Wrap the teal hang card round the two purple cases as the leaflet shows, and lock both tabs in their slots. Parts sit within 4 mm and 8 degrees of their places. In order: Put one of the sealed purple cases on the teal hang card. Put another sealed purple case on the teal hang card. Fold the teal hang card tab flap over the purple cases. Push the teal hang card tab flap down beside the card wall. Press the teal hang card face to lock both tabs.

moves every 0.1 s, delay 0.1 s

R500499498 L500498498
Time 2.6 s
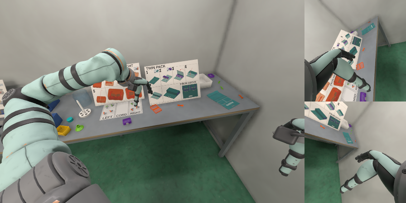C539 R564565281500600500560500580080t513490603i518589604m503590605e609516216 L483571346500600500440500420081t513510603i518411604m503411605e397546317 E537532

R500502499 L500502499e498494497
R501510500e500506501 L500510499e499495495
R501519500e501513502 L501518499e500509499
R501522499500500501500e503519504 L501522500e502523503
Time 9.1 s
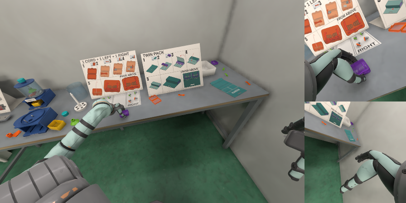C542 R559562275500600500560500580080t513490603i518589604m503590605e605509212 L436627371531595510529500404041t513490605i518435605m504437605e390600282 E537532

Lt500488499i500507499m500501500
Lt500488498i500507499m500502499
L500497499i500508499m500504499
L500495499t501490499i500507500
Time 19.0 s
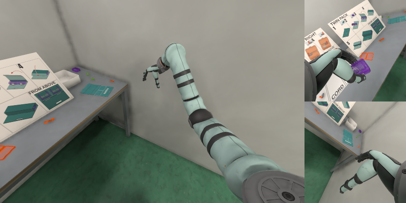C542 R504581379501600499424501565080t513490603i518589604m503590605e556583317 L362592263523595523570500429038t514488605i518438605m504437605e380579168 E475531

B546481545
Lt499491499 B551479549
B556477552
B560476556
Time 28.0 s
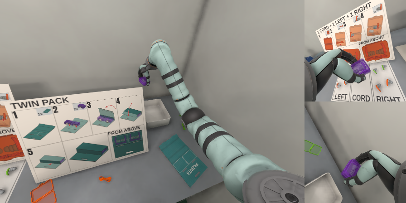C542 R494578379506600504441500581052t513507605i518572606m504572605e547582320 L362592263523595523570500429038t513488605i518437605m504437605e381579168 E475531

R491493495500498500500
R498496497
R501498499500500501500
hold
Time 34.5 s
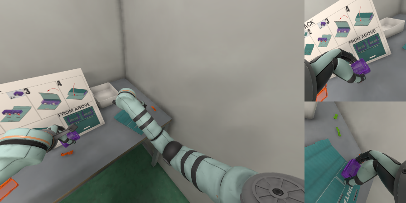C542 R491623358506600496551500586052t513507605i518572606m504572605e530608297 L427605307520594526579500438038t513488605i518437605m504436605e386589232 E475531

R501507499
R501503499
hold
hold
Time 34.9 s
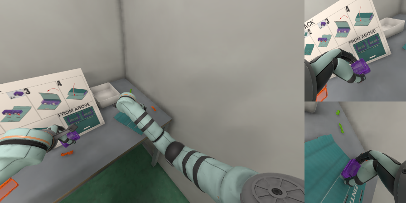C542 R491627358506600496551500586052t513507605i518572606m504572605e532609297 L427605307520594526579500438038t513488605i518437605m504436605e386589232 E475531

Rt501509499i499495499m500497500
Rt500503500i500498500m500499500
Rt500499500i500501500m500501500
Rt500499500i500501500m500501500
Rt500498500i500502500m500502500
Rt500498500i500502500m500503500
Rt500495500i500505500m500505500
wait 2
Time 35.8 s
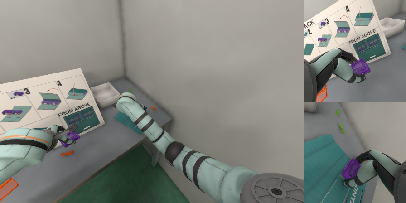C542 R491627358506600496551500586060t513503605i518576605m504576605e532609296 L427605307520594526579500438038t513488605i518437605m504436605e386589232 E475531

hold
hold
R500496499
R500492499
R501485500
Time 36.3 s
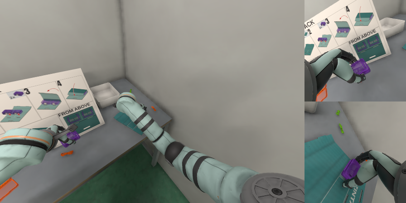C542 R491627358506600496551500586066t513500605i518578605m503579605e532609296 L427605307520594526579500438038t513488605i518437605m504436605e386589232 E475531

R502479501500498500500
R501474504500494501500e500491509
R502471508499489501500e505488515
R503471513499484502500e513485521
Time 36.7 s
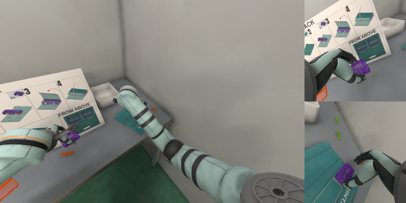C542 R491618360505600496545501589066t513500605i518578605m503579605e530607298 L427605307520594526579500438038t513488605i518437605m504436605e386589232 E475531

R503475517498479503500
R502479518497476502500
R500483517497475502500
R497488516497475503500
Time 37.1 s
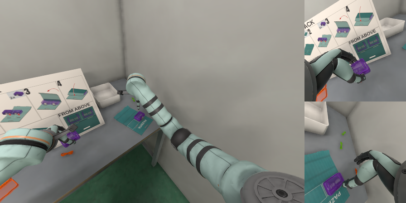C542 R491608368505600494514505599066t513500605i518578605m504579605e538600307 L427605307520594526579500438038t513488605i518437605m504436605e386589232 E475531

R496493515497475503500 L503499500
R495496514497475502500 L509500505500499500500
R494496513497475502500 L516501510
R494496514497475502500 L526502517500498500500
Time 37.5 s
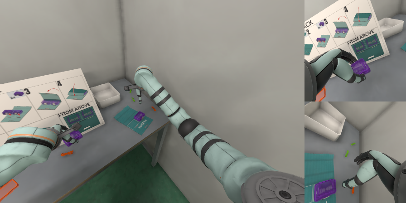C542 R489605374505599491476510597066t513500605i518578605m504579605e545593314 L430605309520594526579500439038t513488605i518437605m504436605e388589234 E475531

R494497513497476501500 L535504523
R495497512497478501500 L541505526500498501500
R495497510497480501500 L544505528500497501500t501490499i499506500m500503500
R497497507498486500500 L544506528500497500500t501489499i499507500
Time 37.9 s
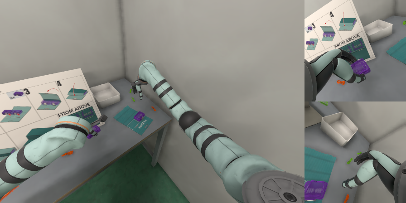C542 R486605380508599488444515581066t513500605i518578605m504579605e545585318 L445608320518595526581500442038t513488605i518437605m504436605e399591248 E475531

R498498503500491500500 L544506528501497499500t501488498i499508499m500504499
R499498500 L543505527501497499500m500504499
R500498499500499500500 L541506526501498500500
L539507525501498500500e537487521
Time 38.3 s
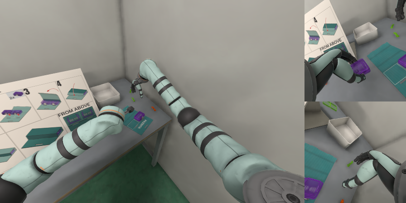C542 R485604382509599488435516574066t513500605i518578605m504579605e543582319 L464612332517595526584500446038t513487604i517437605m504437605e418591261 E475531

L535508523e534485518
L529508519501499499500e530487513
L524507515
L517504510
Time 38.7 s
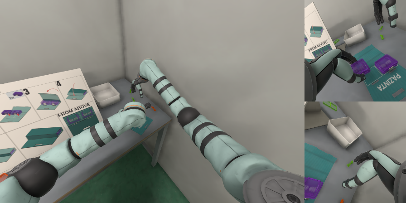C542 R485605382509599487434516574066t513500605i518578605m504579605e542582319 L479616342516595526585500448038t513487604i517437605m504437605e434585269 E475531

L510502506501500500500
L504500503t500490499i500506499
Lt500492499i500505499m500502500
hold
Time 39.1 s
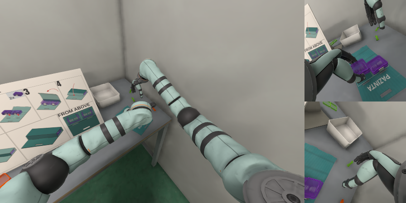C542 R485605382509599487435516574066t513500605i518578605m504579605e542582319 L483618346516595527585500448038t513487604i517437605m504437605e441583271 E475531

hold
Lm500503499
hold
R499498497 L499498498
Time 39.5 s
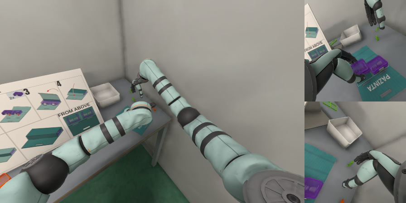C542 R485605382509599487435516574066t513500605i518578605m504579605e542582319 L483618346516595527585500448038t513487604i517437605m504436605e441583271 E475531

L498498498
hold
hold
hold
L500502498
